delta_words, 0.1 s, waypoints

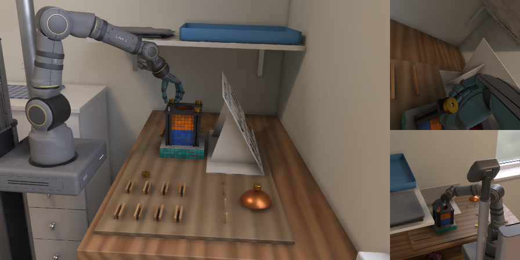R -77 349 1297, -1 100 0, 84 1 54, 32, tips 13 17 105, 20 62 106, 5 61 105. Base. Camera 1344, 1 34 94, 100 -3 0

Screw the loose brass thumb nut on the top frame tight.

R right 1 up 1 ccw 35 open 1t500500500i500501500m500500500 B500500500
